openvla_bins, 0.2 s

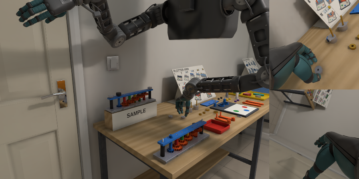R -324 -229 627, -86 40 32, -16 37 -91, 96, tips 15 -12 123, 21 106 124, 4 106 125, -13 107 122. L 300 147 1154, 2 97 23, 35 21 -91, 36, tips 15 -21 124, 24 -73 125, 6 -73 125, -10 -40 66. Base. Camera 451, -2 -97 -23

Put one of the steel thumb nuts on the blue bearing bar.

128 128 128 128 128 128 255 128 128 128 128 128 128 128 128 128 128 128 128 128 134 129 128 128 128 98 128 128 128 128 128 128 128 128 128 128 128 128 128 128 128
